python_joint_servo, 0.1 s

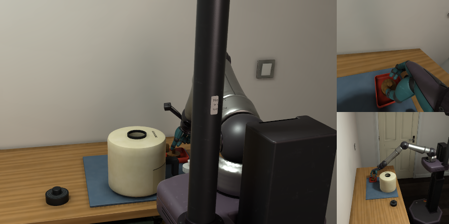R joints 14 74 0 61 -55 0 93, 786 -137 73, 31 32 -90, 73 -68 1, 35, tips 15 22 124, 24 72 125, 7 72 125, -10 41 64, -21 39 59. Torso joints 882. Base. Camera -693 472 778, 88 -34 -33, -35 -93 3
arm.servo_j([0.238, 1.300, 0.007, 1.061, -0.956, -0.006, 1.621])
arm.gripper.move(0.035)
arm.move_thumb(0.015, 0.022, 0.124)
arm.move_index(0.024, 0.072, 0.125)
arm.move_middle(0.007, 0.072, 0.125)
arm.move_ring(-0.010, 0.041, 0.064)
arm.move_little(-0.021, 0.039, 0.059)
torso.move(0.882)
base.move(0.000, 0.000, 0.000)

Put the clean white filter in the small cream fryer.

arm.servo_j([0.464, 1.273, 0.358, 1.103, -1.177, 0.045, 1.347])
arm.move_thumb(0.015, 0.021, 0.124)
arm.move_index(0.023, 0.072, 0.125)
arm.move_ring(-0.010, 0.041, 0.066)
